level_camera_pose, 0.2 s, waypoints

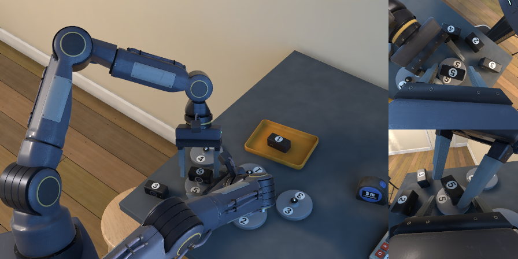R -111 1276 1081, -62 52 59, 69 0 73, 89. L -119 1232 1084, -7 87 -49, -99 -1 13, 74. Camera 2162, -8 70 71, 99 11 0
R472819520438552559569500573089 L470808521493587451401499513074

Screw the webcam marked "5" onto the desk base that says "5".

R472819520438552559569500572073 L470807521512587452403500476074
